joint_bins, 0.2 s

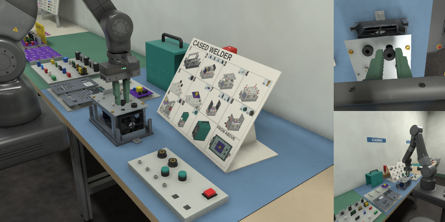R joints 11 29 121 0 31 -101, 347 -120 934, 0 0 -100, -100 -1 0, 19. Torso joints 511. Base. Camera -54 -946 1339, 51 74 -44, 82 -57 0

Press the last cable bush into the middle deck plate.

128 132 129 128 123 129 0 128 128 128 128
